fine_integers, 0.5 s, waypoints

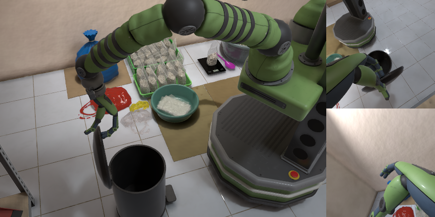R 609 -73 770, 45 88 -18, 90 -44 6, 118, tips 15 -28 141, 23 110 144, 6 110 144. L 394 760 624, 11 53 -84, 54 68 50, 44, tips 15 -11 146, 24 -70 143, 6 -69 143. Camera -245 1122 1463, 46 -52 -72, -75 -66 0
60923,-7310,76981,-16845,-11116,-14665,11810,1507,-2774,14082,2316,11015,14384,617,11042,14376,39437,75981,62402,-8809,-28255,-8707,4380,1500,-1087,14624,2356,-7034,14330,602,-6900,14319

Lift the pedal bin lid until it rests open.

60922,-7313,76985,-16836,-11105,-14667,11810,1507,-2774,14083,2316,11015,14384,617,11042,14376,40535,77961,62162,-9031,-28149,-8792,4565,1512,-1087,14621,2275,-7019,14403,597,-7327,14475
